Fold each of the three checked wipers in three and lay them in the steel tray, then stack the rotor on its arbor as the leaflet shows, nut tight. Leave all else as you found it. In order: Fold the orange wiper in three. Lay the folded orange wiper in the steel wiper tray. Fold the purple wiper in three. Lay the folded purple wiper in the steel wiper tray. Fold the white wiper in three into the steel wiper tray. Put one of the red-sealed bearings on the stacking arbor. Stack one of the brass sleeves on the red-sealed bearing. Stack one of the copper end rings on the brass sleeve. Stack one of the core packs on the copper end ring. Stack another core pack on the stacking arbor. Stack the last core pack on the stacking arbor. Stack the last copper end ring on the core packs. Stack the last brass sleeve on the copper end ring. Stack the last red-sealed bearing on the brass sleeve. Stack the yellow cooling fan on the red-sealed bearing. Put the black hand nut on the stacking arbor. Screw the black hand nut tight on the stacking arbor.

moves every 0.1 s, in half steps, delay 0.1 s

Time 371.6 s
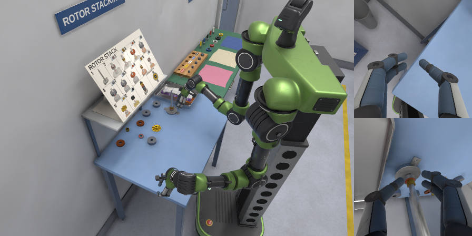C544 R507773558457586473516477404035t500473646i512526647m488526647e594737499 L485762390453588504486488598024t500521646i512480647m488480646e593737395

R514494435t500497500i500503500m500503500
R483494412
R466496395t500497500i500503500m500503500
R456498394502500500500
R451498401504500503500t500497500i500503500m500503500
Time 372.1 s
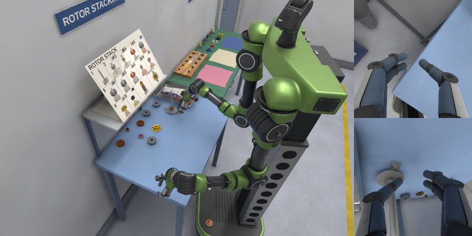C544 R507772543457586473515478404043t500469646i512530647m488529647e603736493 L484762390453588504486488598024t500521646i512480647m488480646e593737395

R438500415508498503500
R424502431511498506500t500497500i500503500m500504500
R409502445515496506500m500503500
R402504456515498508500t500497500i500503500m500503500
R400504466511498506500
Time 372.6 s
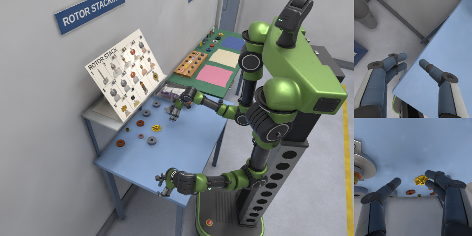C544 R492773528455587479517485403050t500466646i512533647m488533647e603737497 L485762390453588504486488598024t500521646i512480647m488480646e593737395

R401504474t500498500i500502500m500502500
R402504483
R401504488t500498500i500502500m500502500
R398504494
R397504498t500498500i500502500m500502500
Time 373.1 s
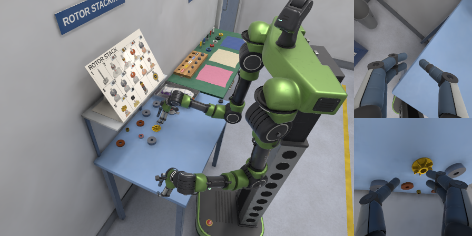C544 R472774524454587482518489402055t500463646i512535647m488536647e587737502 L485762390453588504486488598024t500521646i512480647m488480646e593737395

R396504502
R400506505
R406508507t500499500m500501500
R416508507
R430508507
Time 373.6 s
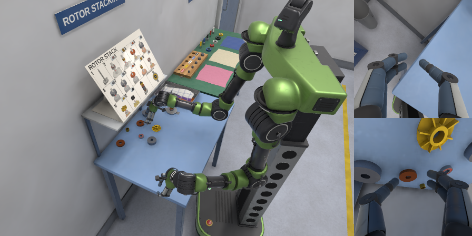C544 R451776524454587482518489402058t500462646i512537647m488537647e567734505 L484762390453588504486488598024t500521646i512480647m488480646e593737395

R444506505i500501500m500501500
R461504506
R473502504
hold
hold
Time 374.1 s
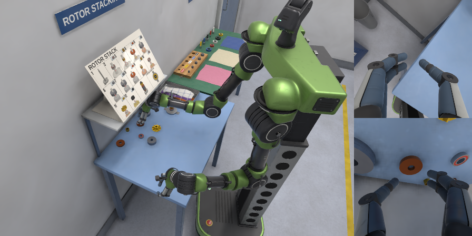C544 R441777525454587482518489402059t500461645i512537647m488538647e556730506 L485762390453588504486488598024t500521646i512480647m488480646e593737395

hold
R500498500
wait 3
R502502500
R504508499m500499500
R506514499
R506518499t500501500i500499500
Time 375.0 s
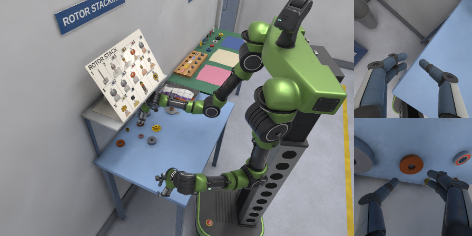C544 R441778525454587482518489402059t500461645i512537647m488538647e555730506 L485762390453588504486488598024t500521646i512480647m488480646e593737395

R504520499
R504520499m500499500
R502518498
R502514500
R502510500
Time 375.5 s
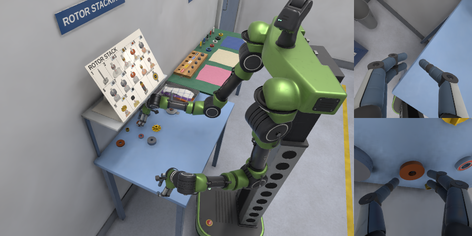C544 R441782525454587482518489402058t500462646i512537647m488537647e556730506 L485762390453588504486488598024t500521646i512480647m488480646e593737395

R502508500
hold
hold
R502504498
hold
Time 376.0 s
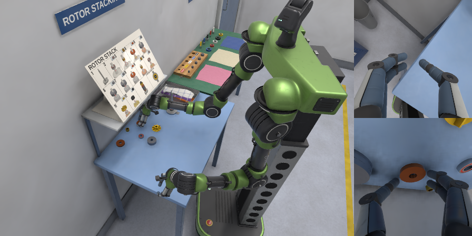C544 R441783525453587482518490402057t500463645i512537647m488537647e556730506 L485762390453588504486488598024t500521646i512480647m488480646e593737395

Rt500502500i500498500m500498500
Rt500506499i500495499m500495499
Rt500511499i500492499m500492499
R502504498t500516497i500488498m500488498
hold
Rt500497501i500499500m500504501
Rt500498501i500497500m500505501
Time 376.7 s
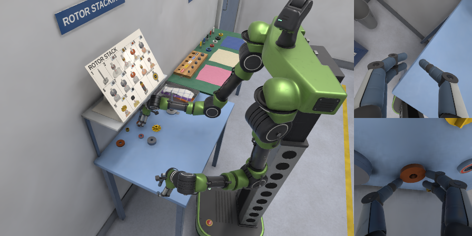C544 R441783525453587482518490402042t500470644i512533646m488525645e556730506 L485762390453588504486488598024t500521646i512480647m488480646e593737395

Ri500496500m500505501
R502504500t500503500i500497500m500497500
Rt500509498i500494499m500491499
Rt500515497i500489498m500487498
Rt500515496i500488497
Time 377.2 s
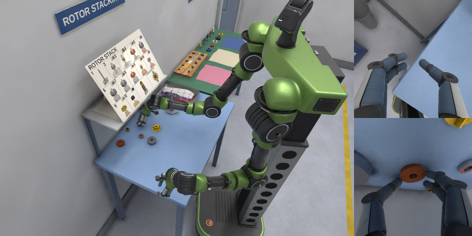C544 R441783525453587482518490402044t500469645i512534647m488527646e556730506 L485762390453588504486488598024t500521646i512480647m488480646e593737395

Rt500514496i500485497m500492498
Rt500513497i500483497
Rt500511498m500498500
Rt500510498i500485498
Rt500509498i500487498m500502501
Rt500508498i500488498
Rt500507499m500503501
Ri500489499
Rt500503500i500491499m500505501
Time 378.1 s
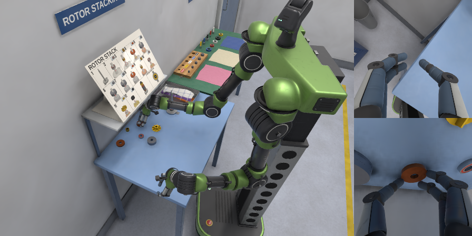C544 R441783525453587482518489402037t500472645i512535646m488517645e556730506 L485762390453588504486488598024t500521646i512480647m488480646e593737395

hold
hold
R503504496t500502500i500495500m500499500
R503504494t500500499i500501500
Rt500498500i500502500m500499500
Rt500497500i500503500m500502500
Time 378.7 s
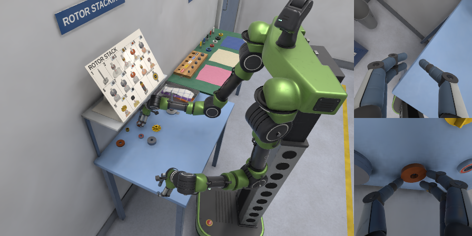C544 R441783525453587482518490402040t500471645i512535647m488520645e556730506 L485762390453588504486488598024t500521646i512480647m488480646e593737395

R503502496t500497500i500503500m500503500
Rm500503500
Ri500499500
Rt500495501i500499500m500506500
Rt500493501i500498500m500511501
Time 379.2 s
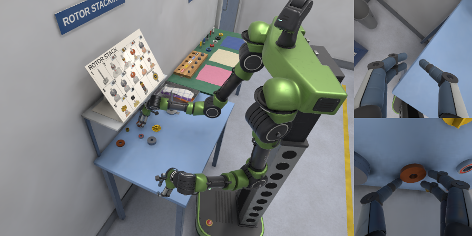C544 R441783524453587482518490402045t500469644i512538647m488523645e556730506 L485762390453588504486488598024t500521646i512480647m488480646e593737395

Rt500493502i500498500m500511501
Rt500493502
Rt500493501
R504506501m500502500
R504508503
R504510503
hold
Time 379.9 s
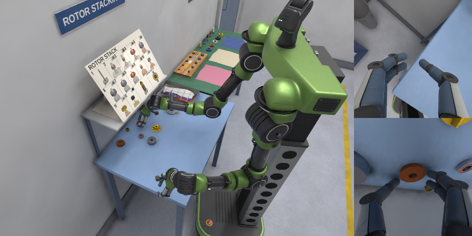C544 R441783524453587483518490402055t500463645i512536647m488535646e556730506 L485762390453588504486488598024t500521646i512480647m488480646e593737395

R504510501t500495501
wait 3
R504512503
hold
hold
R504512501500500500500
R504512501502500500500t500494501
R504512501502500500500
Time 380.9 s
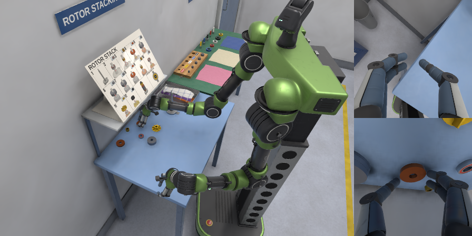C544 R441783524452586484518491402055t500464646i512536647m488535646e556730505 L485762390453588504486488598024t500521646i512480647m488480646e593737395

Rt500498500
Rt500504500i500497500m500497500
R504512503t500510498i500493499m500493499
Rt500515497i500489498m500490498
R504512501t500515497i500487498m500490498
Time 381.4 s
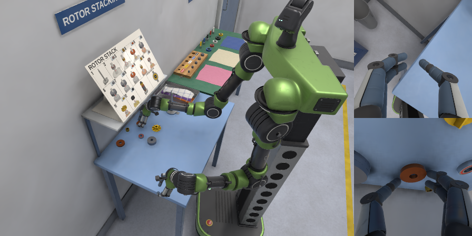C544 R441784524452586484518492402048t500468645i512536646m488531646e557730505 L485762390453588504486488598024t500521646i512480647m488480646e593737395

Rt500507499i500489499m500495500
Rt500504500
hold
Rt500506499i500486499m500498500
Rt500510498i500483498m500495499
Rt500510497i500482498
Rt500512497i500481498m500495499
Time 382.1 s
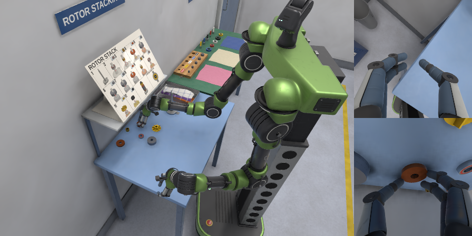C544 R441784524452586484518491402039t500473644i512536646m488522645e556730505 L485762390453588504486488598024t500521646i512480647m488480646e593737395

Rt500512497m500496499
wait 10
R504508499
R504506499
R504504501
R504502501
R504500501i500480496
R504498501i500478496
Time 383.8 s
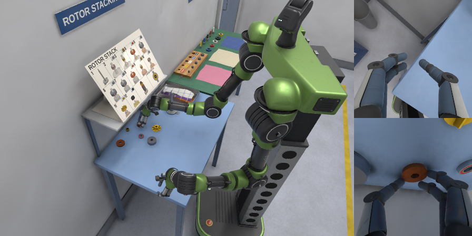C544 R441783524453586484518491402035t500474644i512536647m488517644e557730505 L485762390453588504486488598024t500521646i512480647m488480646e593737395

hold
R504496501
R504496501t500511498i500483497m500498500
R502494500t500511497m500497500
R502492500t500509498i500487498m500499501
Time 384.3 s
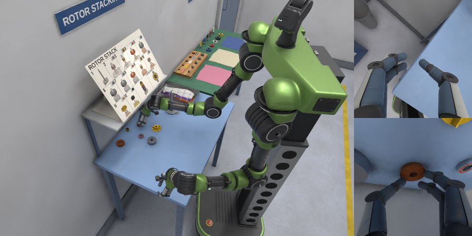C544 R441782524452586484518492402027t500478644i512528646m488517644e557730505 L485762390453588504486488598024t500521646i512480647m488480646e593737395

R502490498t500509497i500487497
R502484498t500507498i500488497m500502500
R502480500t500502500i500492499m500505501
R502480500t500500501i500494499m500506501
R504484501t500495502i500500501m500506502
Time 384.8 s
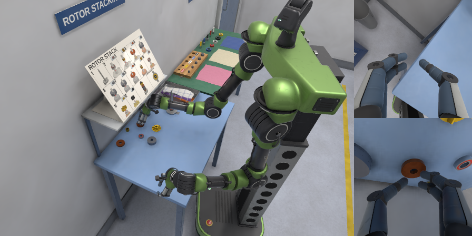C544 R441780524453587484518492402022t500481643i512522646m488519645e557731505 L484762390453588504486488598024t500521646i512480647m488480646e593737395

R502486500t500495502
R502490500t500497501
hold
R502496500
hold
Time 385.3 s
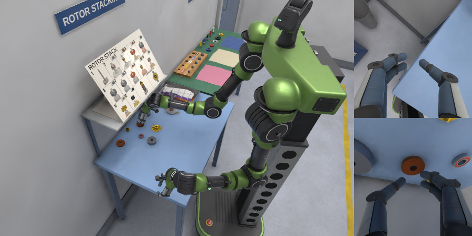C544 R441778524453587484518492402030t500476646i512523647m488523646e557731505 L485762390453588504486488598024t500521646i512480647m488480646e593737395

Rt500499500i500501500m500501500
R502498500500498498500
R502498498503496496500t500498500m500501500
R502498498506490491500t500497500i500503500m500503500
R502498498508486487500t500498500i500502500m500501500
R500498498511482481500t500495500i500505500m500505500
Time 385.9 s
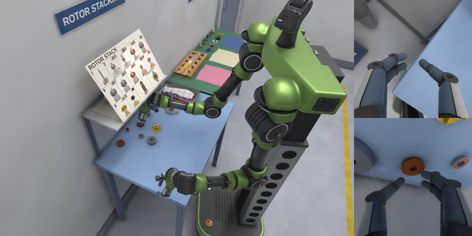C544 R442778524456588484521493402034t500474646i512525647m488525647e556730505 L485762390453588504486488598024t500521646i512480647m488480646e593737395

R501496496511478480500t500499500i500502500m500502500
R503496496512476478500t500494500i500506500m500507500
R503498496512476476500t500499500i500501500m500502500
R500496498514476476500t500493500i500507500m500507500
R502498498514476476500t500499500i500501500m500501500
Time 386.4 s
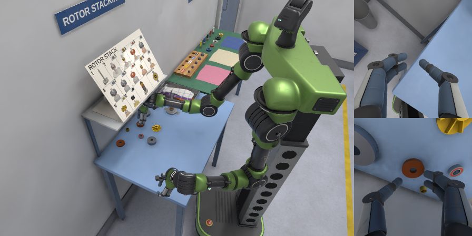C544 R442778524472595486535497406044t500469646i512530647m488530647e551728506 L484762390453588504486488598024t500521646i512480647m488480646e593737395

R500496498514476476500t500492500i500508500m500507500
R500498498514476476500t500499500i500502500m500501500
R500504498514476478500t500493500i500508500m500507500
R500514498512478478500t500499500i500501500m500502500
R500522498509482481500t500494500i500505500m500506500
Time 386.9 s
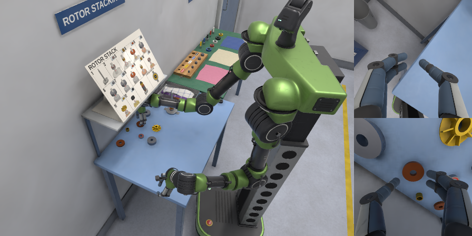C544 R442778523490599492550499413057t500462646i512537647m488536647e544724505 L485762390453588504486488598024t500521646i512480647m488480646e593737395

R500522500508486487500t500496500
R502518500505490493500
hold
hold
R502500498500500500500
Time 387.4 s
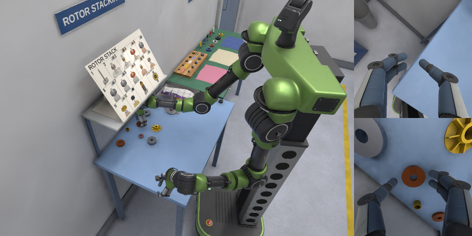C544 R442782523498600496557498418065t500458646i512540647m488541647e540721505 L484762390453588504486488598024t500521646i512480647m488480646e593737395

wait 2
R500498500
R500500500
R500502500
R502502500
R502502500
R502502500
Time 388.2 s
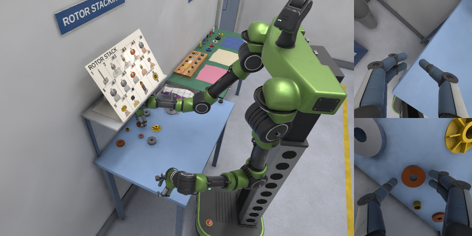C544 R442783523498600496556498417065t500458646i512540647m488541647e539721505 L485762390453588504486488598024t500521646i512480647m488480646e593737395

R502504500
R502504500
R502504500
hold
R502502500
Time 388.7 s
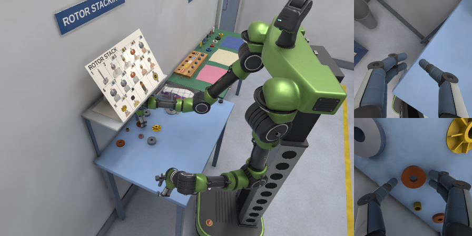C544 R442784523498600496556498417065t500458646i512540647m488541647e539721505 L485762390453588504486488598024t500521646i512480647m488480646e593737395

R502504500
hold
R502504500
hold
R502506500
R502498500
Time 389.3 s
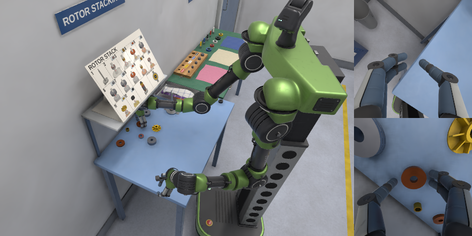C544 R442784523498600497556499417065t500458646i512540647m488541647e539721505 L485762390453588504486488598024t500521646i512480647m488480646e593737395

hold
hold
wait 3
R504500499502500498500t500501500m500499500
R504502499505500495500
R504502499507500495500t500502500i500499500
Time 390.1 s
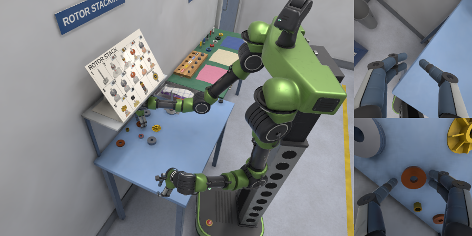C544 R442784523498600497556498417065t500458646i512540647m488541647e539721505 L485762390453588504486488598024t500521646i512480647m488480646e593737395

Rt500508499i500494499m500494499
Rt500514498i500489499m500489499
Rt500516497i500487498m500487498
R502500500t500509498i500493499m500492499
Rt500505500i500494500m500495500
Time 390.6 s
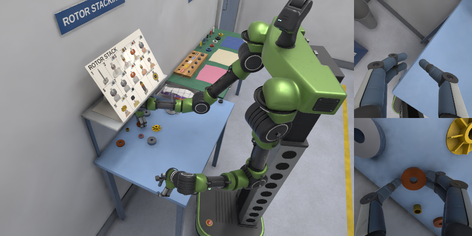C544 R442784523500600500556500417047t500468644i512533646m488532646e538721504 L485762390453588504486488598024t500521646i512480647m488480646e593737395

R502500500t500498501i500499501m500500501
hold
R502502500m500501500
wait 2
Ri500499500m500499500
Rt500498500i500502500m500501500
Ri500503500m500502500
R502500500t500498500
hold
R502502500t500501500i500499500m500499500
hold
Rt500503500i500498500m500498500
Rt500509498i500493499m500493499
R502500500t500516497i500487498m500488498
